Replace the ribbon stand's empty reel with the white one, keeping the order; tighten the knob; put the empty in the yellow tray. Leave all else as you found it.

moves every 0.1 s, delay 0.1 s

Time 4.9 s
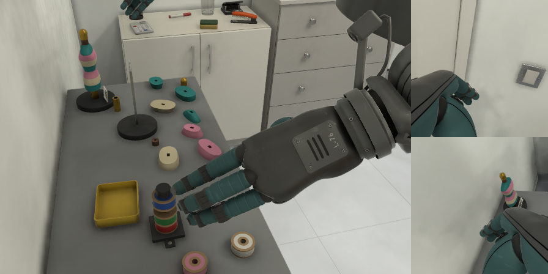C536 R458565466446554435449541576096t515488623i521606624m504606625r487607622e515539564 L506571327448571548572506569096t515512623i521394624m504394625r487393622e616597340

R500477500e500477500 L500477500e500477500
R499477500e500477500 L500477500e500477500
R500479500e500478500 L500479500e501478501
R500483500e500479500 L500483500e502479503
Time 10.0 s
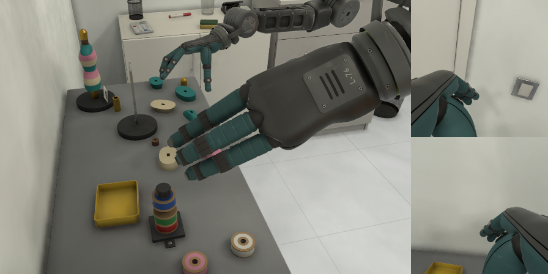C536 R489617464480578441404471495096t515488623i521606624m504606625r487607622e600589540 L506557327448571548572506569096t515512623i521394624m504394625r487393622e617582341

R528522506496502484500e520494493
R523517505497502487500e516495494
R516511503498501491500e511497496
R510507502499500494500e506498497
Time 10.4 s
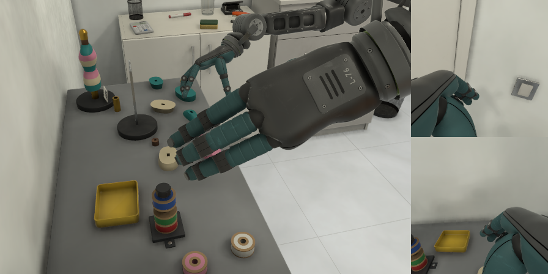C536 R501626467497577437400495499096t515488623i521606624m504606625r487607622e609587537 L506557327448571548572506569096t515512623i521394624m504394625r487393622e617582341

R504503501
hold
hold
hold
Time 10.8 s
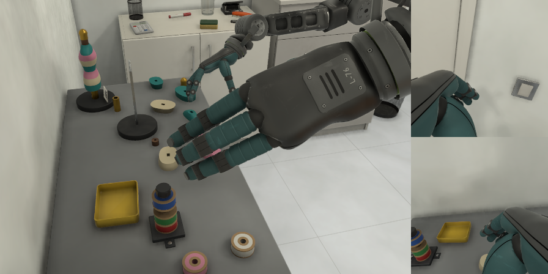C536 R504628467501577436400500499096t515488623i521606624m504606625r487607622e610586536 L506557327448571548572506569096t515512623i521394624m504394625r487393622e617582341

B502500501
B512500504
B527500509
B544500515
B554499519
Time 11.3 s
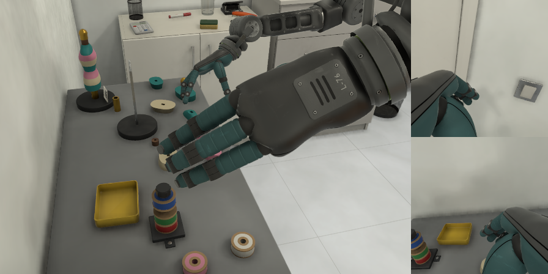C536 R498628464502577436400500497096t515488623i521606624m504606625r487607622e605586535 L502558324448571547571506570096t515512623i521394624m504394625r487393622e614582340

B558498520
B552498518
R501500500 B541498514
B523499508
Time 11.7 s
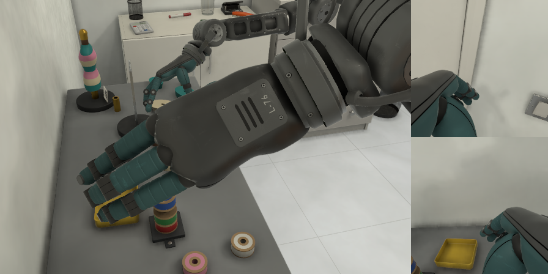C536 R475628453505577436400500492096t515488623i521606624m504606625r487607622e579586530 L486557314445571544567506574096t515512623i521394624m504394625r487393622e598582336

hold
hold
hold
hold
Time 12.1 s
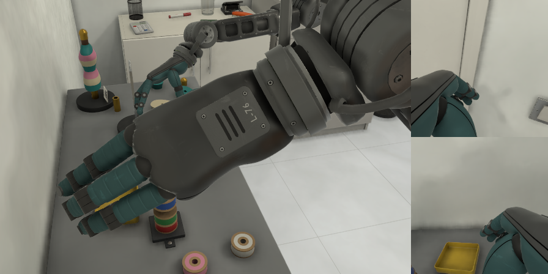C536 R473628452506577436400500491096t515488623i521606624m504606625r487607622e572586529 L485557312445571544567506574096t515512623i521394624m504394625r487393622e594582334

hold
hold
hold
hold
L501505505500501500500
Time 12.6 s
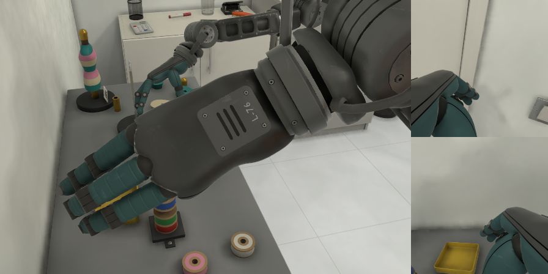C536 R472628452506577436400500491096t515488623i521606624m504606625r487607622e573586529 L485557312445571544567506574096t515512623i521394624m504394625r487393622e594582334

L502512511500502499500
L503523521499503499500
L504530528499504498500
L505537534499506498500
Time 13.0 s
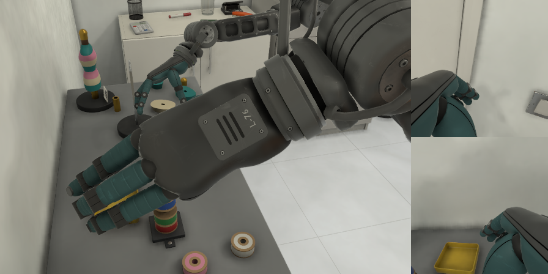C536 R472628452506577436400500491096t515488623i521606624m504606625r487607622e573586529 L485562316446572545569506573096t515512623i521394624m504394625r487393622e597584337

L506539535499506498500
L506540537499506498500
L506539537499506498500
L506539536498506498500
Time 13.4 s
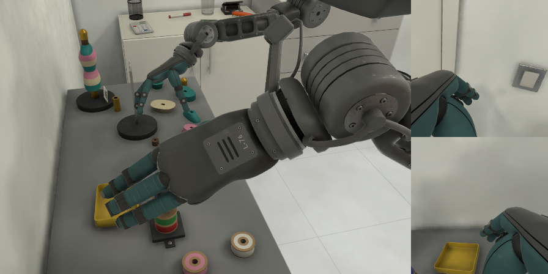C536 R472628452506577436400500491096t515488623i521606624m504606625r487607622e573586529 L488577330452574548574505567096t515512623i521394624m504394625r487393622e605587348

L506539536498506498500
L506540537499506498500
L505540537499506498500
L505540536499506497500
